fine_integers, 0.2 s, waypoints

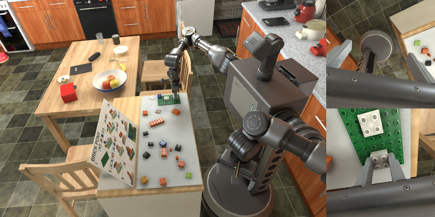R 341 -463 42, 0 0 -100, -19 -98 0, 30. L 350 339 302, 0 0 -100, 64 -77 0, 110. Base. Camera 649 686 1078, -13 -71 -69, -96 26 -8
34099,-46274,4192,-31227,2995,-15,3048,35025,33927,30184,29552,10639,-53,11000,0,0,0

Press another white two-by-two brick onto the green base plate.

34138,-46259,4079,-31222,3005,-16,149,35047,33949,30170,29549,10639,-57,11000,2,0,-1
